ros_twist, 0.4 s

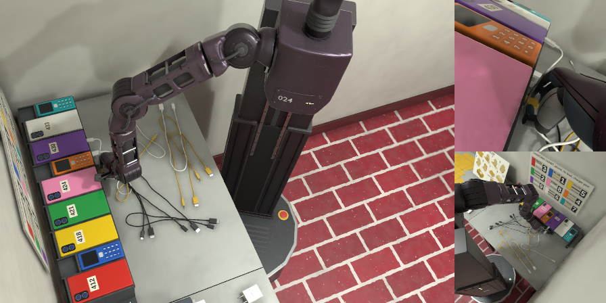R 161 -517 21, 10 -30 -95, -90 -42 4, 4, tips 11 28 90, 15 51 93, 5 38 53, -8 36 47, -18 35 43. Base. Camera 910 -199 1450, -54 4 -84, -12 98 12

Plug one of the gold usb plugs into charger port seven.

twist: {linear: {x: -0.009, y: 0.011, z: 0.003}, angular: {x: 0.00, y: 0.00, z: 0.00}}
gripper: {position: 0.000}
thumb: {thumb_x: -0.002, thumb_y: -0.003, thumb_z: 0.002}
index: {index_x: -0.001, index_y: 0.003, index_z: 0.003}
middle: {middle_x: 0.000, middle_y: -0.001, middle_z: 0.003}
ring: {ring_x: 0.000, ring_y: 0.000, ring_z: 0.000}
little: {little_x: 0.000, little_y: 0.000, little_z: 0.000}
cmd_vel: {linear: {x: 0.000, y: 0.000}, angular: {z: 0.000}}
